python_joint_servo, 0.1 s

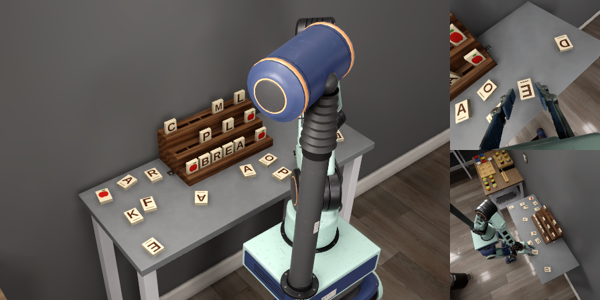R joints 31 27 -22 138 -58 -26 39, 363 -311 55, 48 -22 -85, -43 -90 -1, 53. Torso joints 383. Base. Camera -667 789 1245, 63 -47 -62, -59 -80 0
arm.servo_j([0.536, 0.474, -0.389, 2.409, -1.017, -0.453, 0.685])
arm.gripper.move(0.053)
torso.move(0.383)
base.move(0.000, 0.000, 0.000)

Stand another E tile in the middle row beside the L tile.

arm.servo_j([0.524, 0.487, -0.402, 2.408, -1.007, -0.465, 0.679])
